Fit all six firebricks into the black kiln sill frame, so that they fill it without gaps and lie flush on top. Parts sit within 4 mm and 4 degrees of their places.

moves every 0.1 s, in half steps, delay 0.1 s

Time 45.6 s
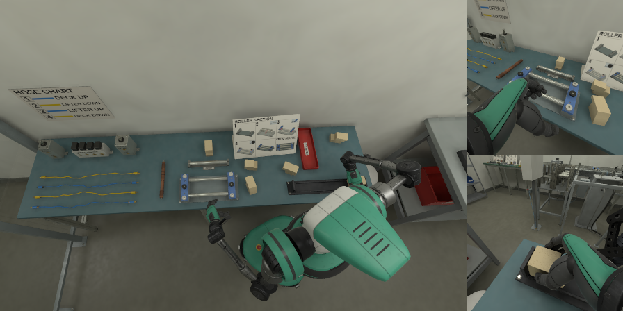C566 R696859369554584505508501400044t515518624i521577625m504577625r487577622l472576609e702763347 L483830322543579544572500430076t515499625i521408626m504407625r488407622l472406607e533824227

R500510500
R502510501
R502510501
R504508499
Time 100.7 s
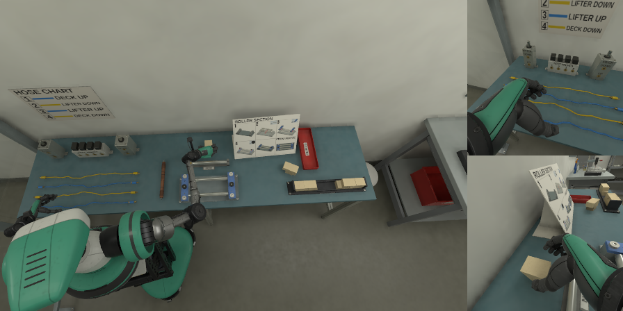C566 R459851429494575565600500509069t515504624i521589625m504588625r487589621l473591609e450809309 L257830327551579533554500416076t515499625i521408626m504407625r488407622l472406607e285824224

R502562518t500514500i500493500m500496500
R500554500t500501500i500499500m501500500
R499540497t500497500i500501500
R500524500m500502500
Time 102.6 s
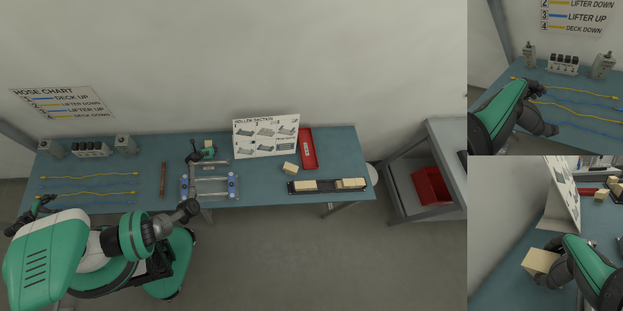C566 R459865433493575566599500510045t515516624i521576626m504576625r487576622l473574609e441812316 L257830327551579533554500416076t515499625i521408626m504407625r488407622l472406607e285824224

Rl500497500
hold
Rl500499500
Rt501530492i499482496l500499500
R500484500t501529493i499483497m501492498e511494498
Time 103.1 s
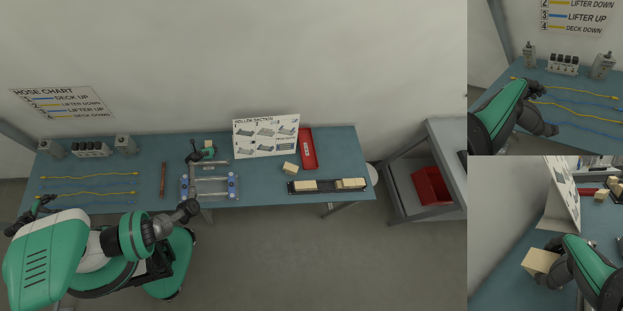C566 R459865433493575566599500510044t515516624i521576625m504575625r487575621l473573609e441812316 L257830327551579533554500416076t515499625i521408626m504407625r488407622l472406607e285824224

R500454500t501528493i500484496e523488496
R502420501t501527494i500484497e531484492
R503396499r501497500e535480491
R500398487500492500500e545476480
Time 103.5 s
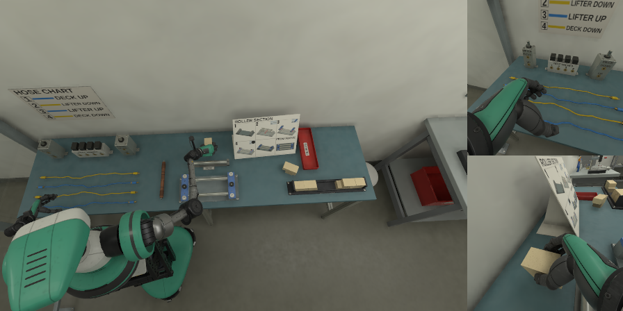C566 R459854433493575566600500510044t515516624i521575625m504575625r487575621l472573609e445810315 L257830328551579533554500416076t515499625i521408626m504407625r488407622l472406607e285824224

R493418472500480500500t501526494i499485497e559474460
R488450455500468500500
R486478446500462500500
R484492443499460502500l501499500
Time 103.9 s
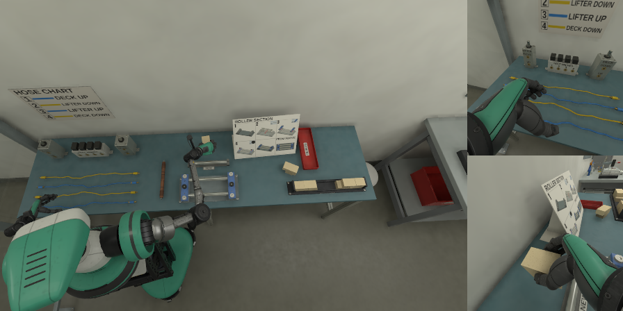C566 R457840427484575564597499525044t515516624i521576625m504575625r488575622l472573609e455805308 L257830328552579533554500416076t515499625i521408626m504407625r488407622l472406607e285824224

R482498443499458502500
R482496443500458500500
R482498443500458500500
R482496443500458500500
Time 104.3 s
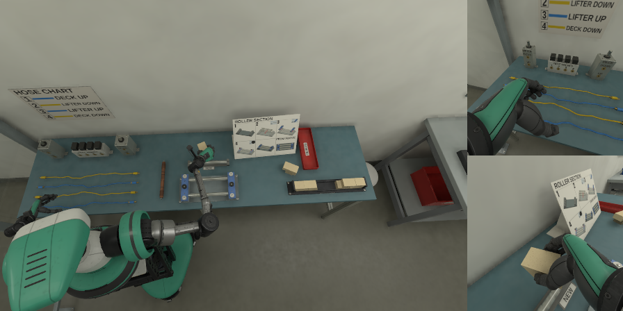C566 R452839415466575557586499552044t515516624i521576625m504575625r488575622l473573609e467797294 L257830328551579533554500416076t515499625i521408626m504407625r488407622l472406607e285824224

R484496445498458499500
R484496445498460499500
R481498446500460500500
R481498446499458502500e520446467
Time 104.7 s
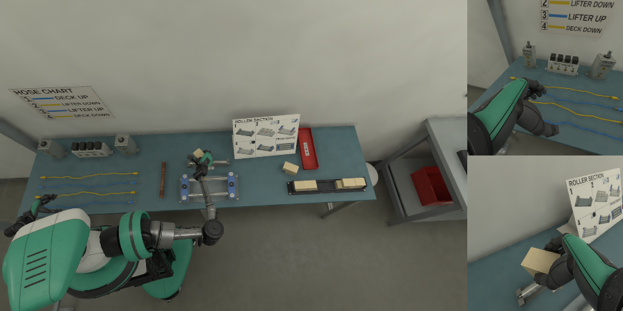C566 R447839403452576544568500574044t515516624i521576625m504575625r488575622l473573609e474786284 L257830327551579533554500416076t515499625i521408626m504407625r488407622l472406607e285824224

R481496446500458500500e517446476
R481494446500458500500t500527494i500485497r500496499l501500500e516444480
R480498448500460500500e511458483
R482498451500460500500e502488477
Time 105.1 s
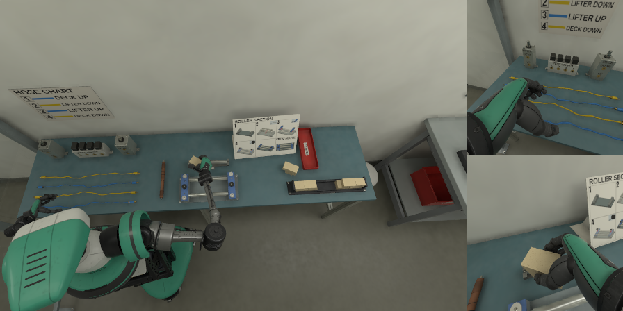C566 R442839392441576528543500590044t515516624i521576625m504575625r488575622l473573609e477776278 L257830327551579533554500416076t515499625i521408626m504407625r488407622l472406607e285824224

R478498449500460500500e489532460
R474498448499458502500e477564451
R471498445499458502500e469576455
R470496447499456502500e466572464
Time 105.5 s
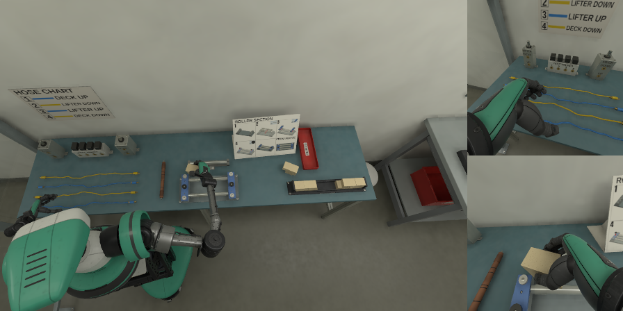C566 R438839381437576511517500599044t515516624i521575625m504575625r487575622l473573609e476780271 L257830328551579533554500416076t515499625i521408626m504407625r488407622l472406607e285824224

R470498447499456502500e472554477
R476498455499464502500e485528488
R488500474500480500500
hold
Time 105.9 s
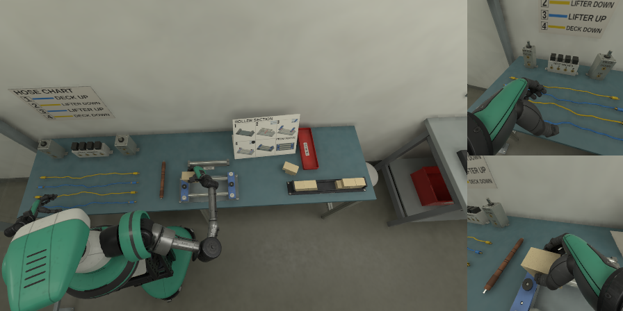C566 R433839370436577494490500600044t515516624i521575625m504575625r487575622l473573609e471790266 L257830327551579533554500416076t515499625i521408626m504407625r488407622l472406607e285824224

hold
hold
hold
B499498500
B496493500
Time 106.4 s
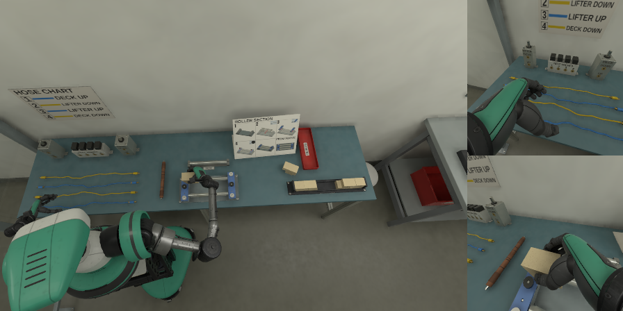C566 R433839370436577494490500599044t515516624i521575625m504575625r487575622l473573609e471790266 L257830327551579533554500416076t515499625i521408626m504407625r488407622l472406607e285824224

B492487500
B489481500
B487476500
B484471500
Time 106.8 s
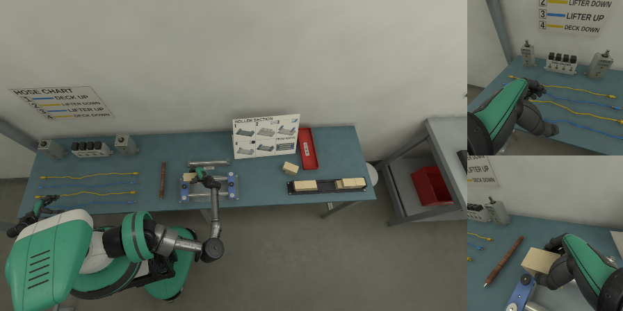C566 R437839369436577494490500599044t515516624i521575625m504575625r487575622l473573609e476790265 L261831326552579533554500416076t515499625i521408626m504407625r488407622l472406607e290824222

B481467500
B479463500
B478461500
B477459500
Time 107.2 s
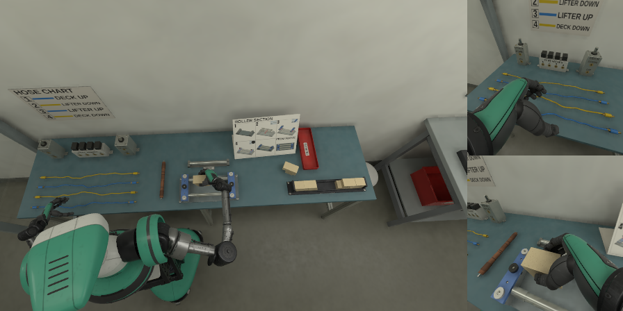C566 R452839365436577494490500599044t515516624i521575625m504575625r487575622l473573609e490790261 L276830323552579533554500416076t515499625i521408626m504407625r488407622l472406607e304824219

B476458500
B476458500
B477460500
B478461500
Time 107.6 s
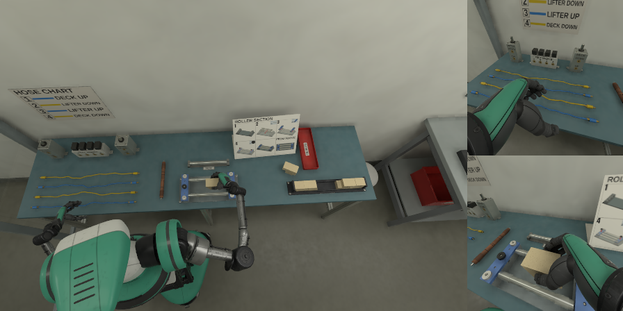C566 R471839360436577494490500600044t515516624i521575625m504575625r487575622l473573609e509790256 L295830318551579533554500416076t515499625i521408626m504407625r488407622l472406607e323824214

B480464500
B482467500
B484471500
B486476500
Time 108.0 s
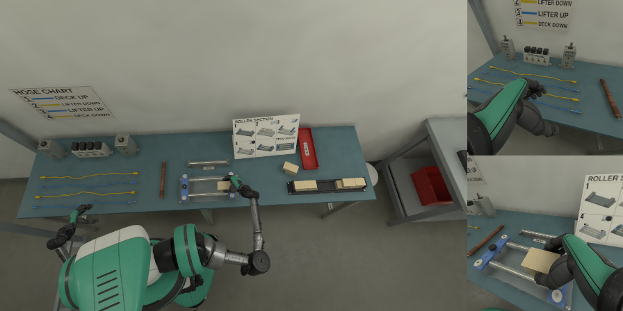C566 R489839356436577494490500600044t515516624i521575625m504575625r487575622l473573609e529790251 L313830313551579533554500416076t515499625i521408626m504407625r488407622l472406607e343824209

B489482500
R496498501500500500500t501526494i500485497m500493499r500497499 B493487500
B496493500
B499497500
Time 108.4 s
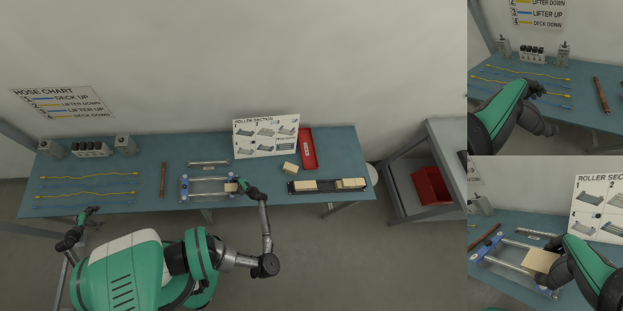C566 R497839354436576494490500600044t515516624i521575626m504576625r487575622l473573609e534790250 L321830311551579534554500416076t515499625i521408626m504407625r488407622l472406607e348824207

B500496500
B500492500
Rt500525494i500486497 B499487500
B499483500
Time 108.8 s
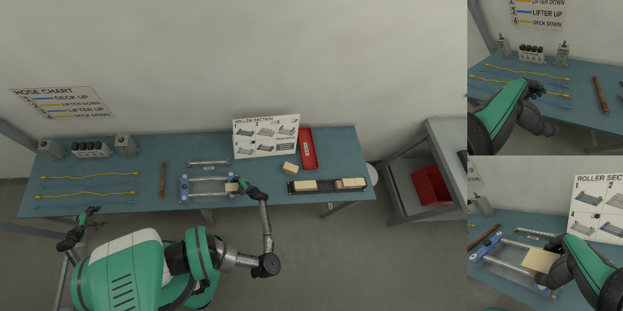C566 R498839354436577494490500600044t515516624i521575626m504576626r487575621l473573609e536790250 L322831311552579533554500416076t515499625i521408626m504407625r488407622l472406607e351824207

B498478500
B498475500
R500498500 B498471500
B498467500
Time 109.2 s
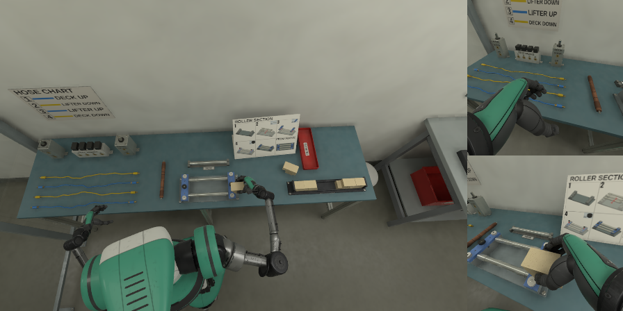C566 R507839356436577494490500600045t515516624i522575625m504576626r487575621l473573609e545790251 L331830313551579533554500416076t515499625i521408626m504407625r488407622l472406607e359824209

B497463500
Rt502526494 B497460500
B497457500
B497454500
